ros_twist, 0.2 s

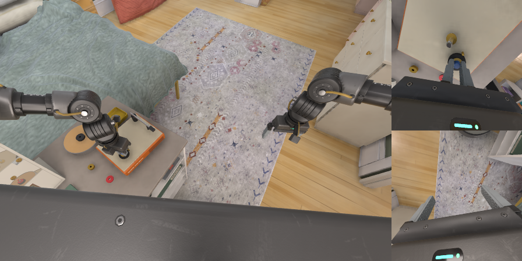R 482 -299 136, 1 -1 -100, 0 100 -1, 110. L 376 360 78, 0 0 -100, -21 -98 0, 14. Base. Camera 117 36 754, 51 2 -86, 8 -100 2

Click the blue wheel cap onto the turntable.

right_twist: {linear: {x: 0.000, y: 0.000, z: 0.000}, angular: {x: 0.00, y: 0.00, z: 0.00}}
right_gripper: {position: 0.110}
left_twist: {linear: {x: -0.003, y: 0.001, z: -0.021}, angular: {x: 0.00, y: 0.00, z: 0.00}}
left_gripper: {position: 0.000}
cmd_vel: {linear: {x: 0.000, y: 0.000}, angular: {z: 0.00}}
